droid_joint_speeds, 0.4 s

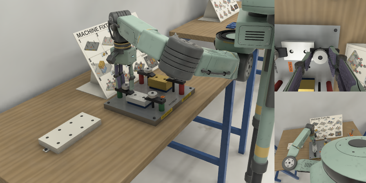R joints -75 110 75 119 65 92 -122, 613 72 91, 0 0 -100, 96 -27 0, 42. Torso joints 608. Base. Camera 193 1017 581, 33 -83 -45, -94 -34 -6

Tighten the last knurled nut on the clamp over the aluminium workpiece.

[0.01, -0.04, -0.01, 0.01, 0.03, 0.03, -0.85, 0.65, 0.005, 0.000, 0.000, 0.000]
